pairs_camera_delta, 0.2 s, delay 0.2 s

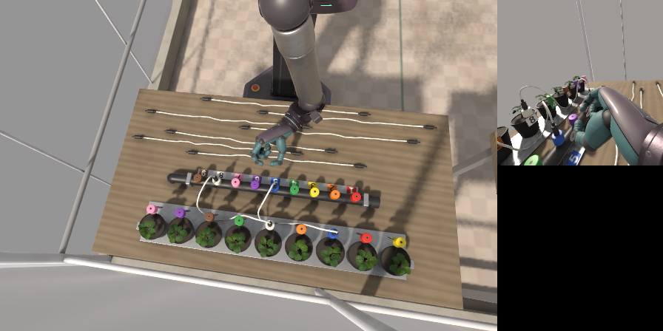R 51 5 853, -14 96 25, -96 -7 -27, 9, tips 18 30 106, 18 64 108, 6 44 74, -10 40 66, -21 39 59. Base. Camera 909, -7 -31 -95

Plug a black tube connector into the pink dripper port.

position x=-76 y=-22 z=+25 rotation rx=+21.0 ry=-17.4 rz=-13.5 grip=+1 thumb thumb_x=+0 thumb_y=+0 thumb_z=+0 index index_x=+0 index_y=+0 index_z=+0 middle middle_x=+0 middle_y=+0 middle_z=+0 ring ring_x=+0 ring_y=+0 ring_z=+0 little little_x=+0 little_y=+0 little_z=-1 | base forward=+0 left=+0 turn_left=+0.0
